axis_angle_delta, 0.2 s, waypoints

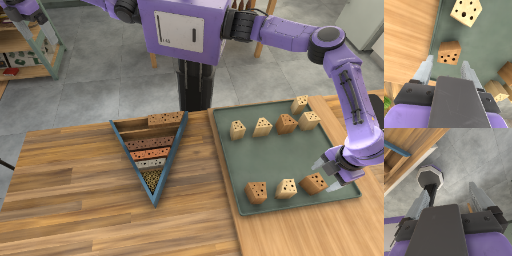R 388 -413 352, 0 0 -100, 0 -100 0, 94. L 505 613 128, 0 0 -100, -82 -57 0, 66. Base. Camera 875 287 787, -53 -17 -83, -30 95 0

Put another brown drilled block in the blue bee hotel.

right position: 0.0 0.0 0.0
left position: 0.0 0.0 0.0; rotation: 0.95 -0.30 0.08 0.2
base: 0.0 0.0 0.0
